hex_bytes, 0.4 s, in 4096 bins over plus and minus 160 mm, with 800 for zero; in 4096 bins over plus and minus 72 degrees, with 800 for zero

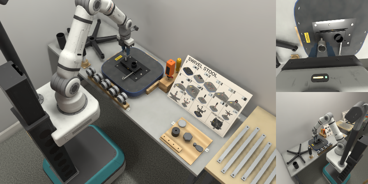R -77 1118 1211, 0 100 -1, 71 0 -71, 29. Base. Camera 1965, 0 79 62, 100 0 0

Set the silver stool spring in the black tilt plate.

7F87F3A11800800800FF1800800800
